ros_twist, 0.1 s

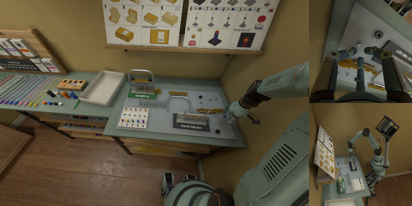R 397 -205 96, 0 0 -100, 1 100 0, 22, tips 0 -19 146, 16 10 146, -16 10 146. Base. Camera 47 217 665, 60 6 -80, 10 -100 0

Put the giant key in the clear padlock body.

twist: {linear: {x: 0.012, y: -0.017, z: -0.100}, angular: {x: 0.00, y: 0.00, z: 0.00}}
gripper: {position: 0.022}
thumb: {thumb_x: 0.000, thumb_y: 0.000, thumb_z: 0.000}
index: {index_x: 0.000, index_y: 0.000, index_z: 0.000}
middle: {middle_x: 0.000, middle_y: 0.000, middle_z: 0.000}
cmd_vel: {linear: {x: 0.000, y: 0.000}, angular: {z: 0.00}}
